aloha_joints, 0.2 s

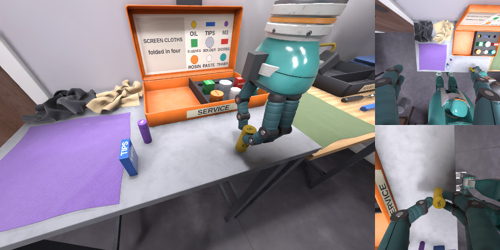R joints 94 66 -100 131 -98 65 87, 326 -180 59, 1 1 -100, -100 4 -1, 16, tips 0 -16 146, 12 17 147, -12 17 147. L joints 126 49 -75 61 -66 115 -44, 483 147 469, 0 0 -100, 0 -100 0, 126, tips 0 75 145, 12 -74 147, -12 -74 147. Torso joints 484. Base. Head -15 42. Camera 189 -22 226, 72 -19 -67, -26 -97 0
[2.195, 0.851, -1.313, 1.069, -1.144, 2.014, -0.765, 1.00, 0.000, 0.075, 0.145, 0.012, -0.074, 0.147, -0.012, -0.074, 0.147, 1.645, 1.149, -1.744, 2.278, -1.715, 1.131, 1.517, 0.12, 0.000, -0.016, 0.146, 0.012, 0.017, 0.147, -0.012, 0.017, 0.147, 0.484, 0.000, 0.000, 0.000, -0.262, 0.734]

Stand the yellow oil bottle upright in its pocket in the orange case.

[2.196, 0.852, -1.312, 1.070, -1.144, 2.015, -0.764, 1.00, 0.000, 0.075, 0.145, 0.012, -0.074, 0.147, -0.012, -0.074, 0.147, 1.664, 1.154, -1.750, 2.283, -1.702, 1.129, 1.516, 0.01, 0.000, -0.009, 0.144, 0.012, 0.011, 0.145, -0.012, 0.013, 0.146, 0.484, 0.000, 0.000, 0.000, -0.262, 0.734]
